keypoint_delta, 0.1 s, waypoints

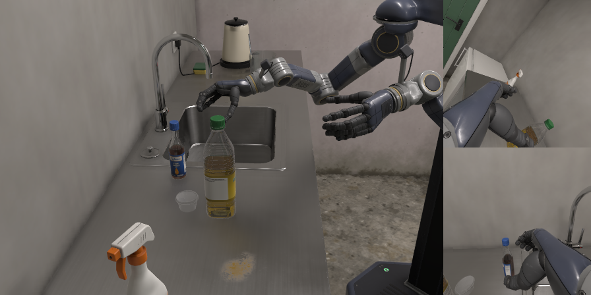R -45 532 1217, -50 65 -57, -86 -33 38, 70, tips 15 4 124, 21 90 125, 4 89 125, -12 90 121, -27 91 108. L 228 412 932, -95 18 24, 24 -1 97, 96, tips 15 12 123, 21 -106 124, 3 -107 126, -12 -107 122, -28 -104 102. Camera 729, -2 47 88, 100 4 0

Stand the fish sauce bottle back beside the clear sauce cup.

R494572515453437468480461507t500500500i500501500m500500500r500500500l500500500 L499500500501500501500500501t500500500i500500501m500500500r500500500l500500500
